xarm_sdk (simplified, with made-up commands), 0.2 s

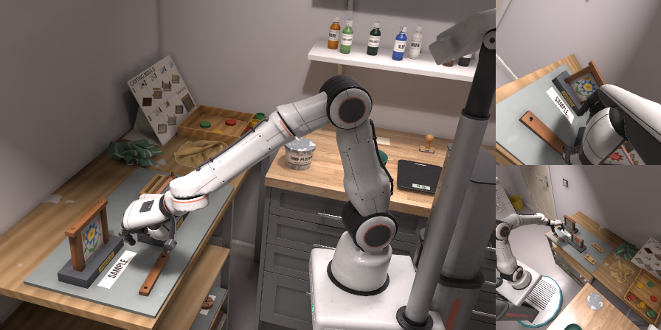R 642 4 106, -2 -38 -93, 99 -15 4, 53, tips 21 15 177, 22 117 178, 9 62 106, -14 57 94, -30 56 85. Base. Camera 350 1090 981, 3 -87 -48, -100 -6 6
arm.set_servo_cartesian([642.4, 4.1, 106.1, 177.6, 22.0, 80.3])
arm.set_gripper_position(332)
arm.move_thumb(21.5, 15.4, 176.6)
arm.move_index(21.6, 117.5, 178.1)
arm.move_middle(8.8, 62.2, 105.7)
arm.move_ring(-14.0, 57.3, 93.6)
arm.move_little(-30.3, 55.7, 84.7)
base.move(0.0, 0.0, 0.0)

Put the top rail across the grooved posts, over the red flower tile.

arm.set_servo_cartesian([627.3, 21.2, 85.4, 178.0, 21.8, 81.3])
arm.set_gripper_position(333)
arm.move_thumb(21.4, 15.2, 176.5)
arm.move_index(21.5, 117.3, 178.2)
arm.move_middle(8.8, 62.2, 105.9)
arm.move_ring(-14.7, 57.5, 93.8)
arm.move_little(-30.3, 55.5, 84.8)
